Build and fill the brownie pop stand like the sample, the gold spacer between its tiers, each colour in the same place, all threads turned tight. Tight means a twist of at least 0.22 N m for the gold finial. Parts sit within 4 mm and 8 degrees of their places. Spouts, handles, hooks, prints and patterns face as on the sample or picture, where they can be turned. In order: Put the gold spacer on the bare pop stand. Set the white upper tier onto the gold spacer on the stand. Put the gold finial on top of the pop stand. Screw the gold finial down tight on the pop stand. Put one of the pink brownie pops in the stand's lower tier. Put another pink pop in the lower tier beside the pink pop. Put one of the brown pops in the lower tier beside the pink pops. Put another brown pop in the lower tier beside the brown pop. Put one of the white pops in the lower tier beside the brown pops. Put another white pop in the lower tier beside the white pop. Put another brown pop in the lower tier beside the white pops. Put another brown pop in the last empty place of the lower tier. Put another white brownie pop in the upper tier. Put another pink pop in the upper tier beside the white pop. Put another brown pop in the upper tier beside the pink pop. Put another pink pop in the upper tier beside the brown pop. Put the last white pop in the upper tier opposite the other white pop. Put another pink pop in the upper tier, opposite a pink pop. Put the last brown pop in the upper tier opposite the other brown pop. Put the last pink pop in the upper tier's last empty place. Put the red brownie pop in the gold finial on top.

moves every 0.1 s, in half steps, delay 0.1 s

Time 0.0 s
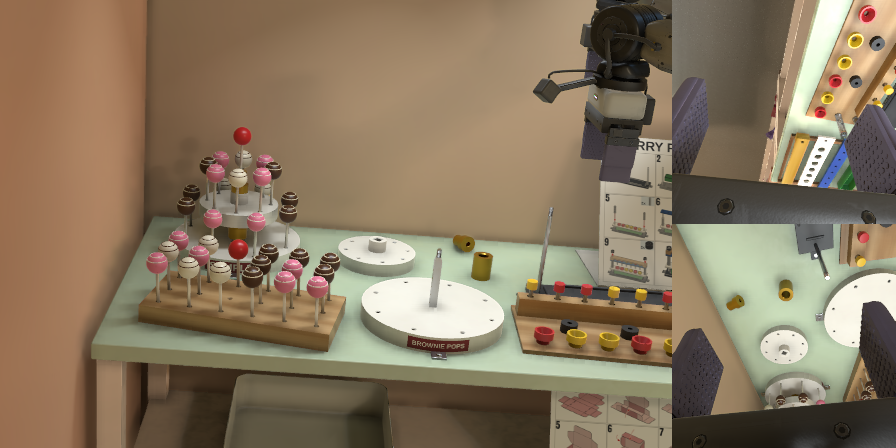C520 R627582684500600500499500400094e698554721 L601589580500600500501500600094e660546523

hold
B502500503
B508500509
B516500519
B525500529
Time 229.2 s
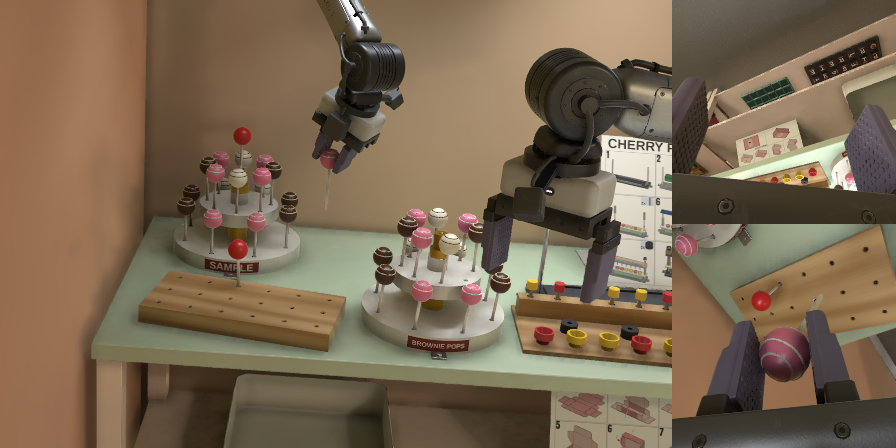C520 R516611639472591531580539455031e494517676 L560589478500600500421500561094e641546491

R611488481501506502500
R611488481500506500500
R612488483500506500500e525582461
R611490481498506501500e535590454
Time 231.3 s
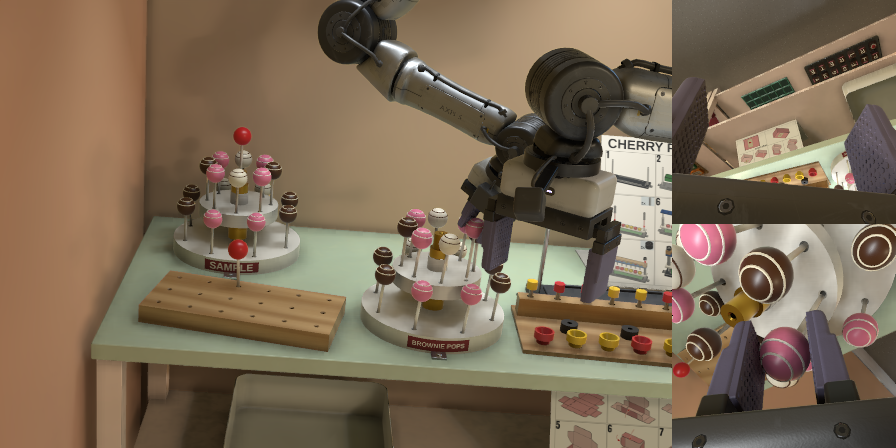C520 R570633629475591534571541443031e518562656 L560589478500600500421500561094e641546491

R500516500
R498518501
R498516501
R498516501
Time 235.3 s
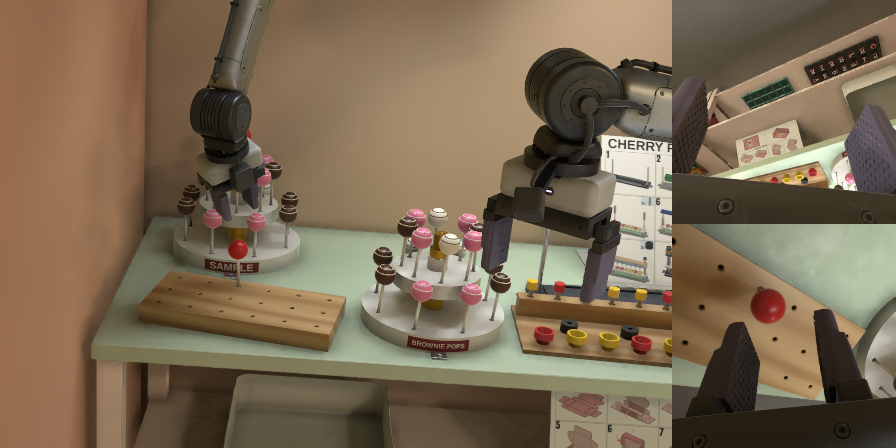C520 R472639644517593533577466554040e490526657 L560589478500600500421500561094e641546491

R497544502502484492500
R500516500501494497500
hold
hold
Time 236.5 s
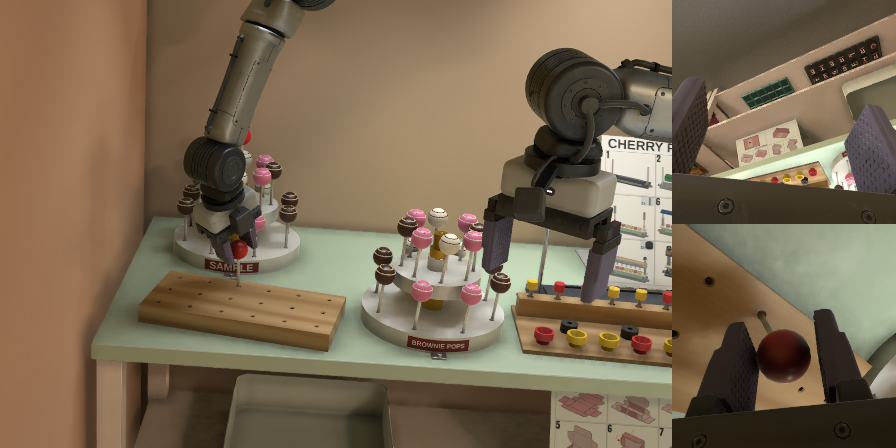C520 R475655645520592534569462561040e495539651 L560589478500600500421500561094e641546491

hold
R500500500
hold
hold
hold
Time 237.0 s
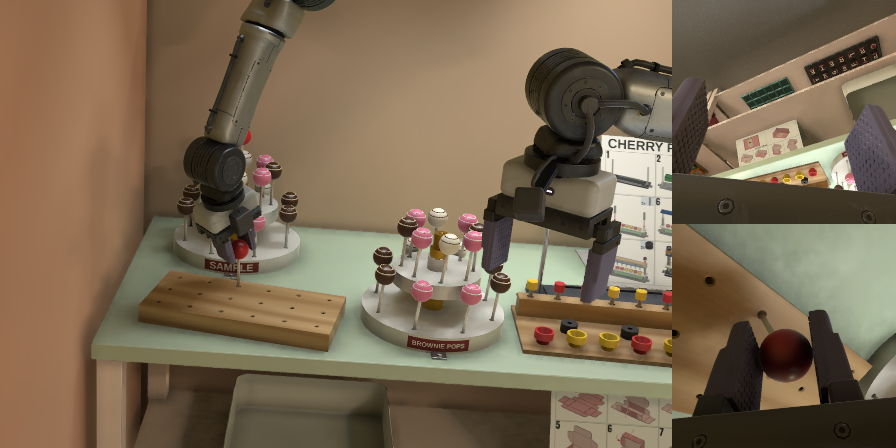C520 R475655645521592534569462561034e495539651 L560589478500600500421500561094e641546491

R500500500500500500496
hold
hold
hold
hold
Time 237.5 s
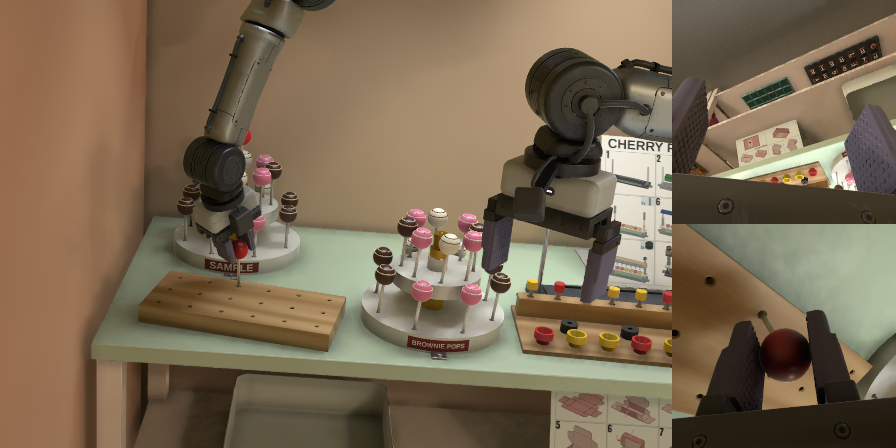C520 R475655645520592534569462561030e495539651 L560589478500600500421500561094e641546491

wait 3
R501500502500500500497
hold
hold
R500500500
hold
hold
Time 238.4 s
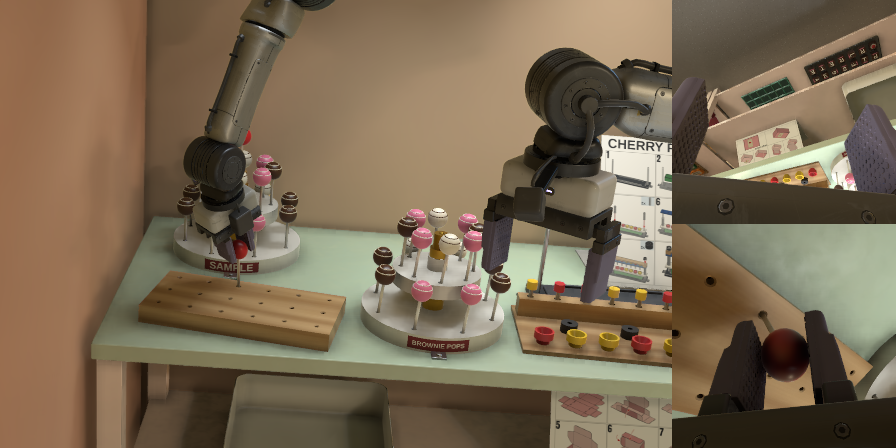C520 R475655645520592533570463561029e495539651 L560589478500600500421500561094e641546491

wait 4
R500474500
R500444500500502500500
R497416502500510500500e470422543
R497402499500516500500
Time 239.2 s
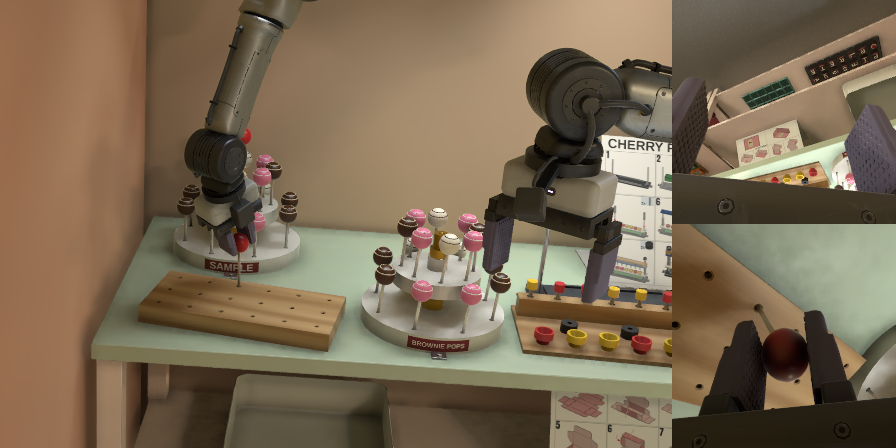C520 R475648646520592533570463561028e491530657 L560589478500600500421500561094e641546491

R501394497500520500500
R504392500500522500500
R512392500500522500500
R525398498500524500500
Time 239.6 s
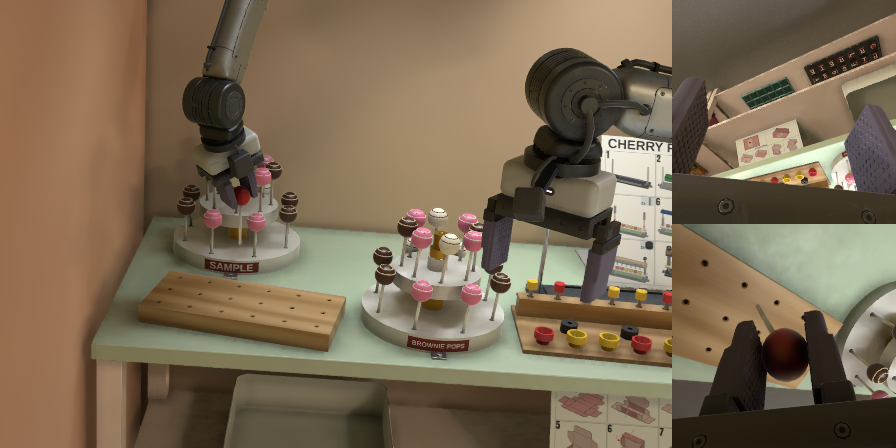C520 R475628645524592530577463551028e489516666 L560589478500600500421500561094e641546491

R557426497500524500500
R589456495499524498500
R608478495499522498500
R611488496500522500500
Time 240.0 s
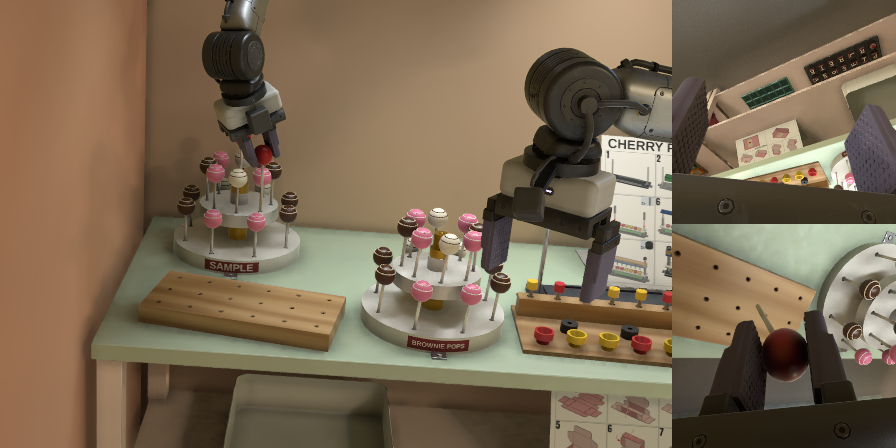C520 R486612645528593526585464538028e492504678 L560589478500600500421500561094e641546491

R611492496498522501500
R613492495498522501500
R611492496500520500500
R611492496500520500500
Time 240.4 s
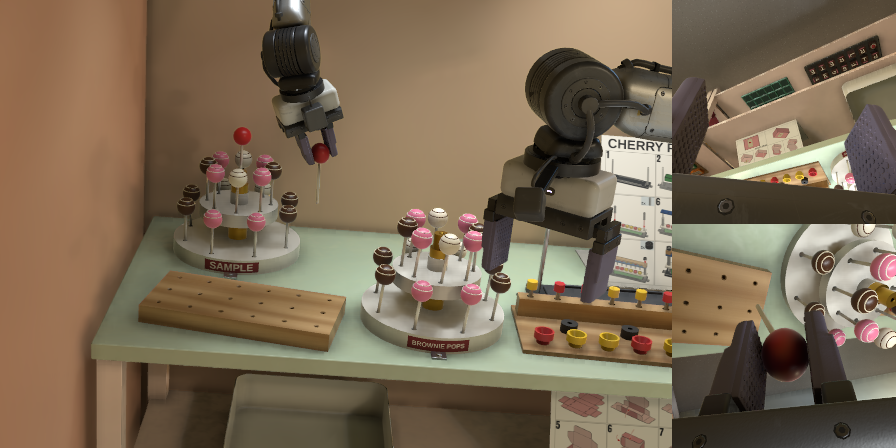C520 R509610644530593520590465525028e494501682 L560589478500600500421500561094e641546491

R610492494499520498500
R611492496499522498500
R611492496500522500500
R608494495500520500500
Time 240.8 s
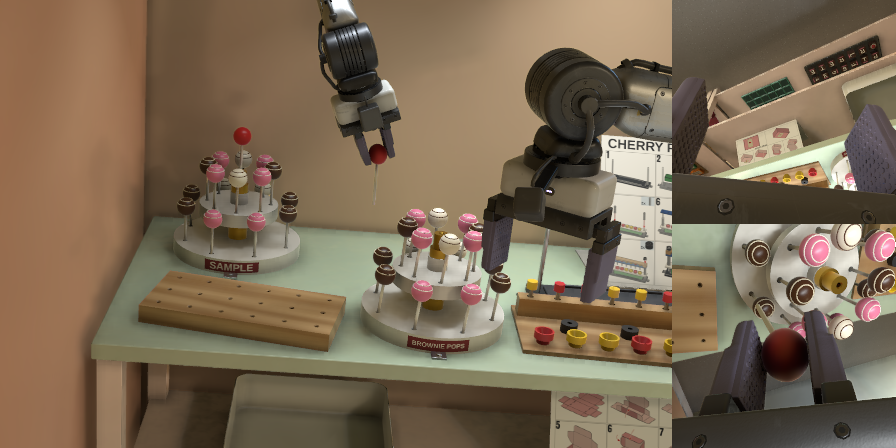C520 R536608643533593515593465509028e494504682 L560589478500600500421500561094e641546491

R607504493500522500500e496546479
R598518494500524500500
R569538496498520501500
R535550499500516500500
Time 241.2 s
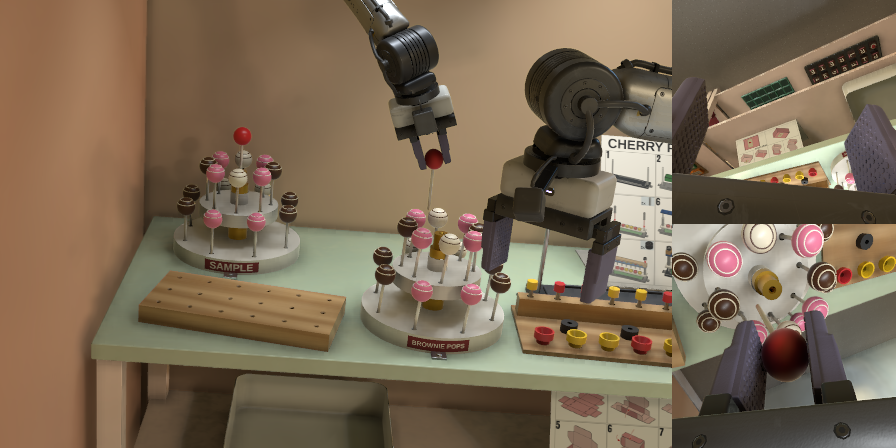C520 R557610641535593509594465495028e495515678 L560589478500600500421500561094e641546491

R510538501
R502514499500504500500
hold
hold
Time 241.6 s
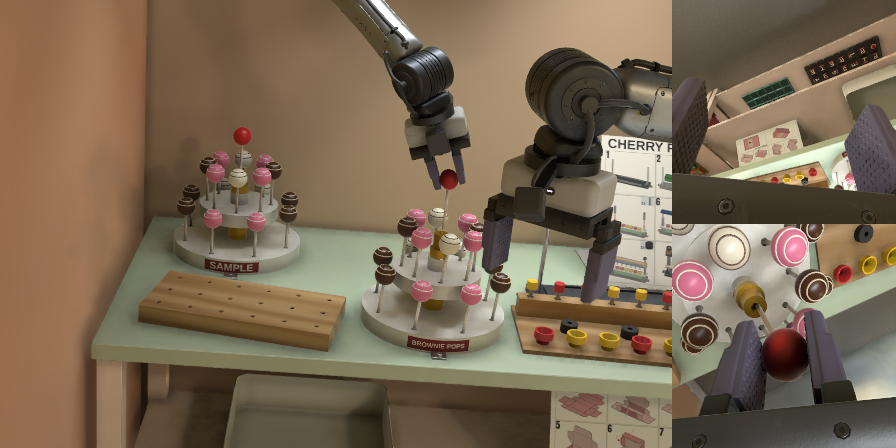C520 R560617641535593507593466490028e495519676 L560589478500600500421500561094e641546491

R498488501500496500500
R498480501500490500500
R497482502501478502500
R497492502501470502500
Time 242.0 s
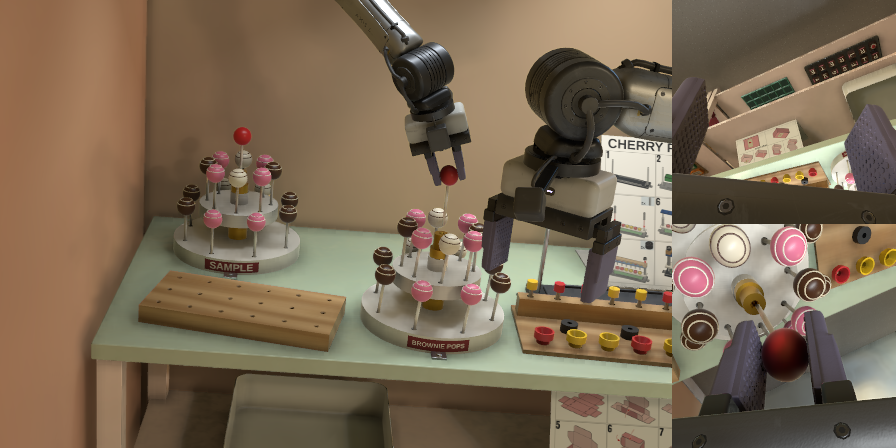C520 R559614642534593509594466494028e495518676 L560589478500600500421500561094e641546491

R497498502500466500500
R496504500500466500500
R497510502499470503500
R498514501499476503500
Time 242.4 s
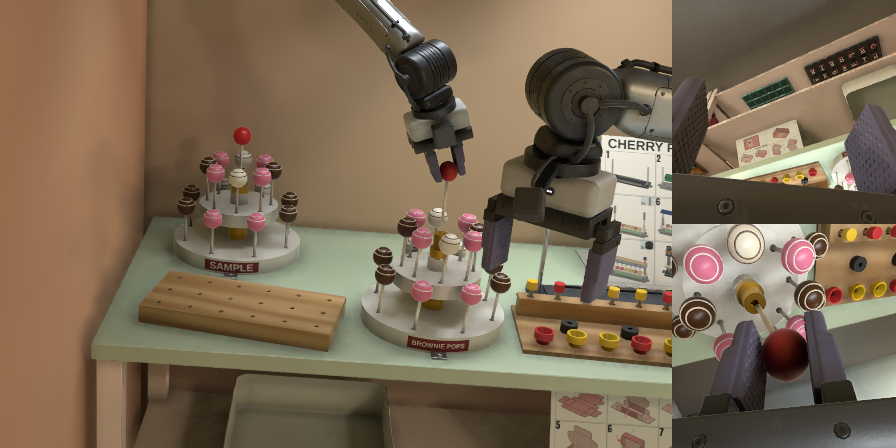C520 R558614642531594516593466514028e494519674 L560589478500600500421500561094e641546491

R498510501
hold
R500500500500500500500
hold
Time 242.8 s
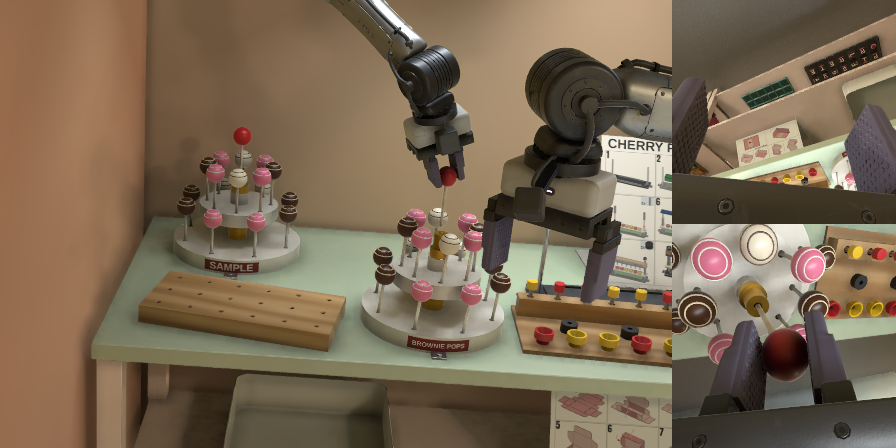C520 R558616642528594519591468524028e494521673 L560589478500600500421500561094e641546491

R500502500
R501504497
R502508496
R502512496
R500516500
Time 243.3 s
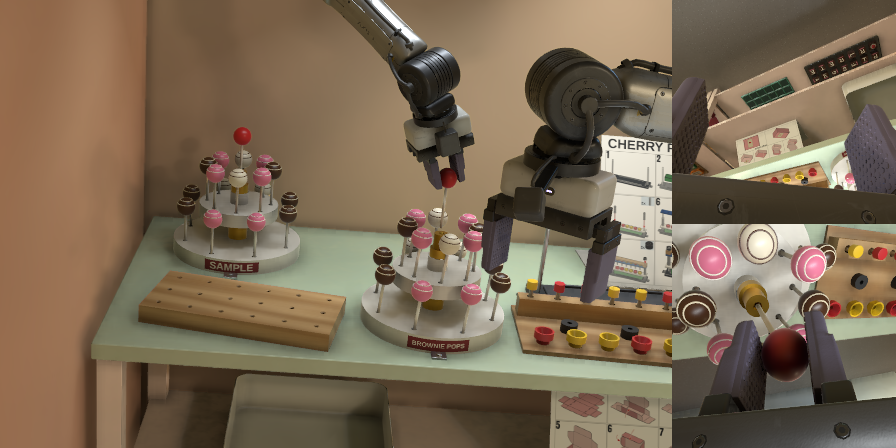C520 R558617642528594519591468524028e494522672 L560589478500600500421500561094e641546491

R500518500e499510487
R500518500
R499516498
R498512501
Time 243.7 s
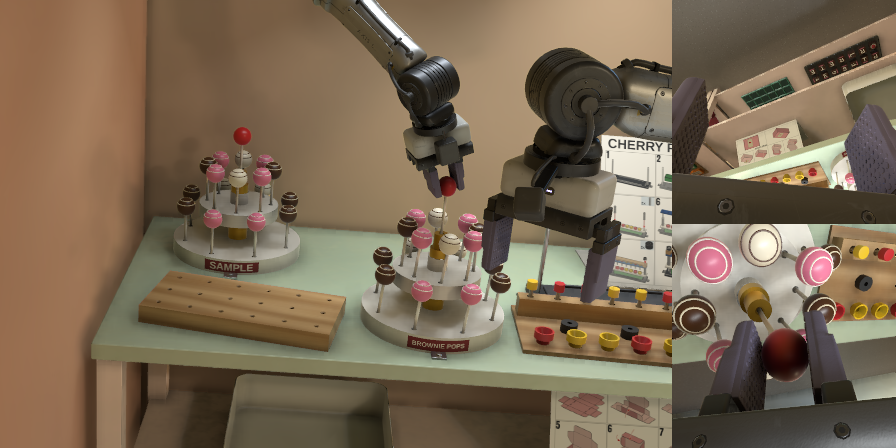C520 R558620641528594519591468524029e494525670 L560589478500600500421500561094e641546491

R500508500
hold
R500500500
hold
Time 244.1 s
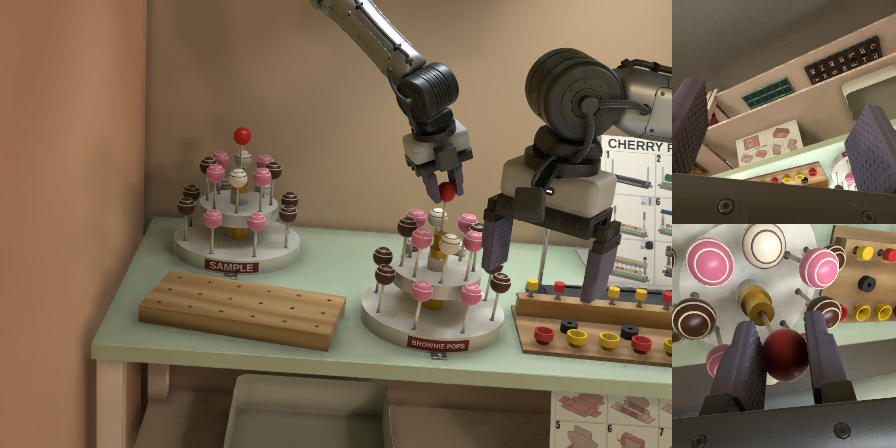C520 R558622642528594519591468524028e494526669 L560589478500600500421500561094e641546491

R500500500500500500511
hold
hold
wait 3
R497496499
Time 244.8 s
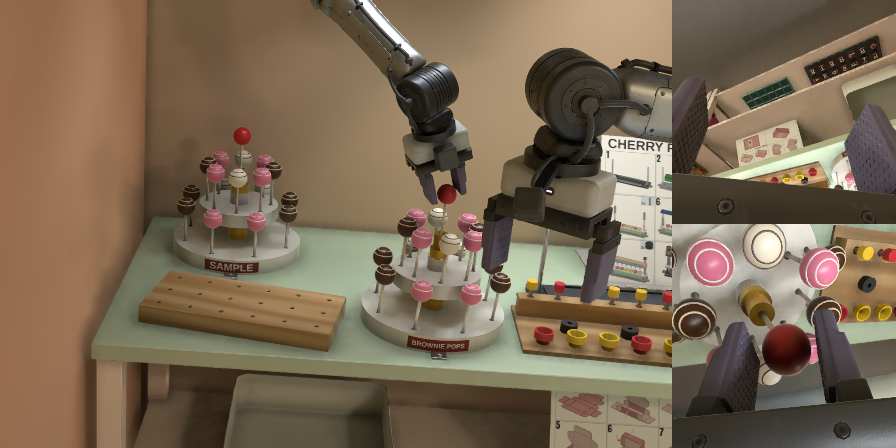C520 R558622641528594519591468524039e494526669 L560589478500600500421500561094e641546491

R492476498
R481454496500500500530
R460444492
R440446491
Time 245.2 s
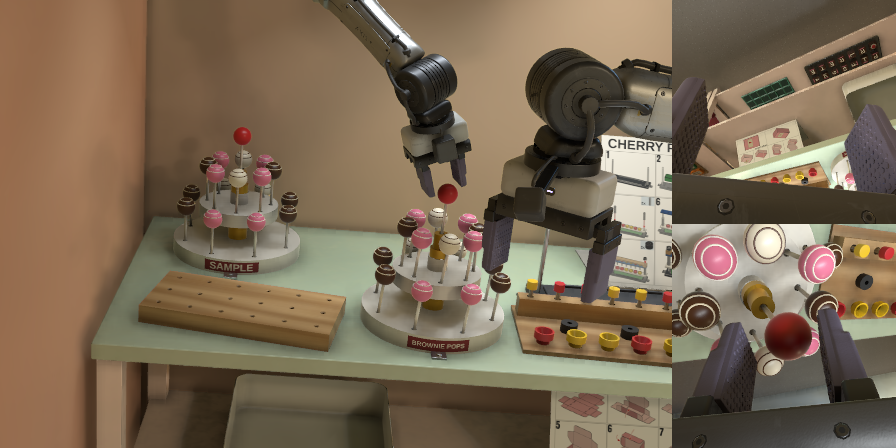C520 R556616641528594519591468524053e493518673 L560589478500600500421500561094e641546491

R423460490
R414474488
R409480487
R410480489
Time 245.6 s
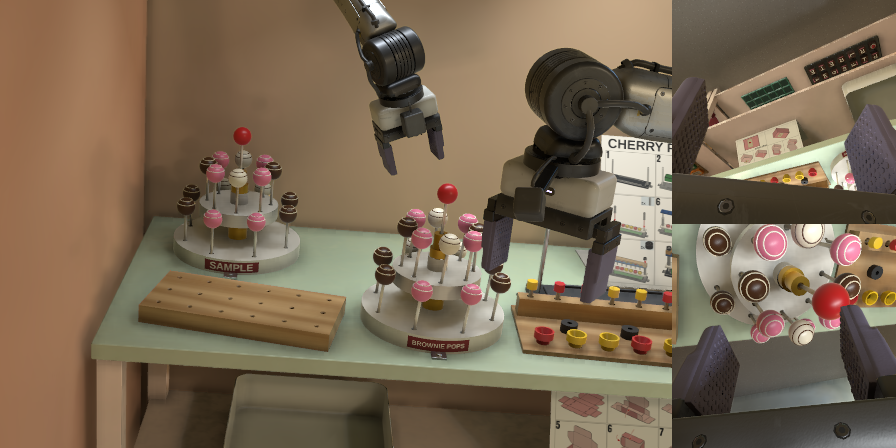C520 R539608639529594519591467524069e493506678 L560589478500600500421500561094e641546491

R421482491
R438488492
R465494496
R487498499
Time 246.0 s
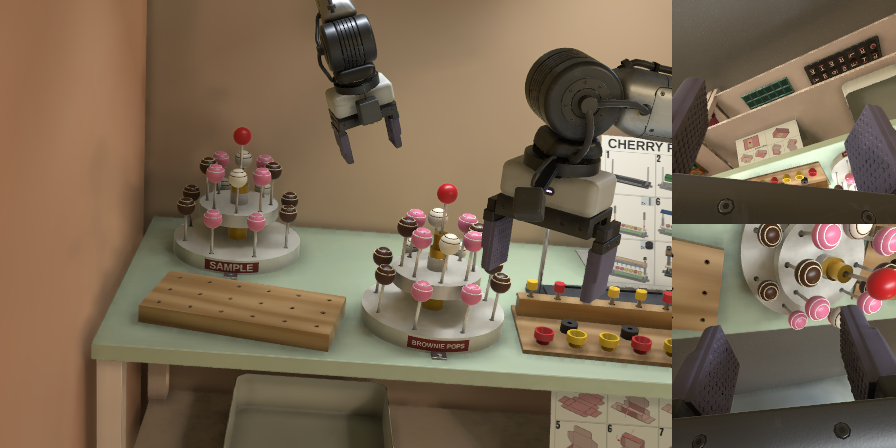C520 R525605637529594519591467524069e493502681 L560589478500600500421500561094e641546491

hold
hold
hold
hold
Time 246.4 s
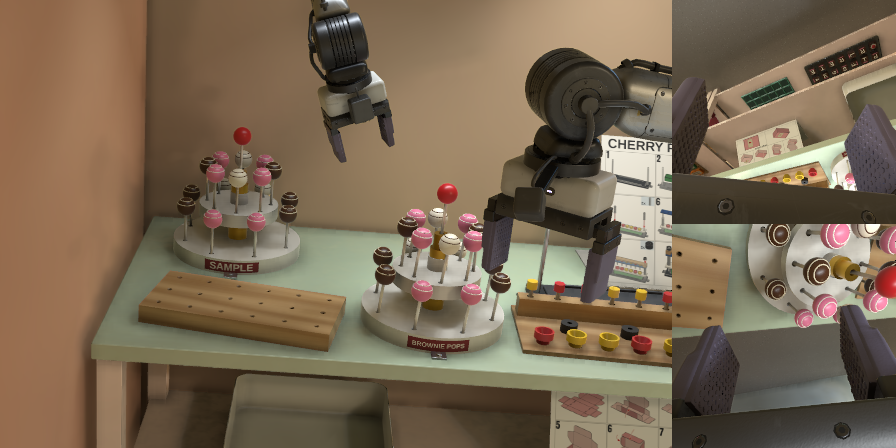C520 R523604637528594519591467524069e493501681 L560589478500600500421500561094e641546491

hold
hold
hold
hold
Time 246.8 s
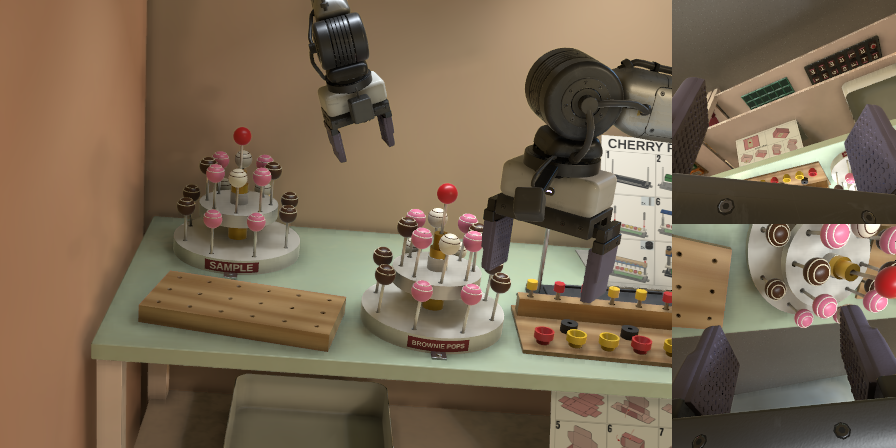C520 R524604637528594519591467524069e493501681 L560589478500600500421500561094e641546491

hold
hold
hold
hold
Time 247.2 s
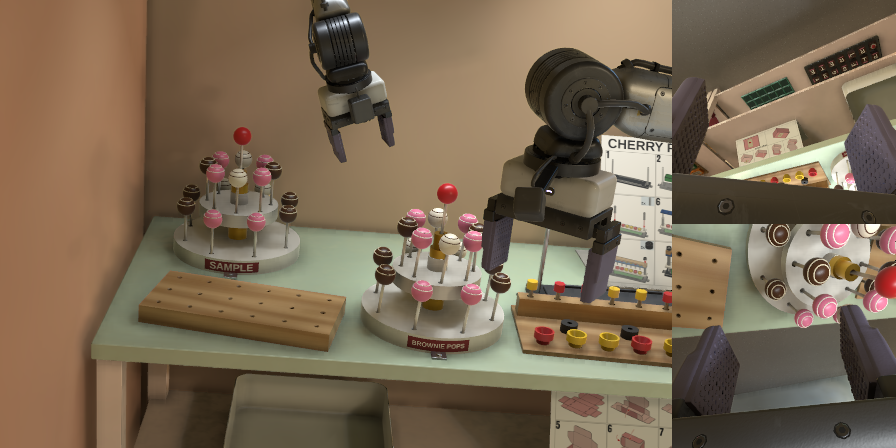C520 R524604637528594519591467524069e493501681 L560589478500600500421500561094e641546491

done
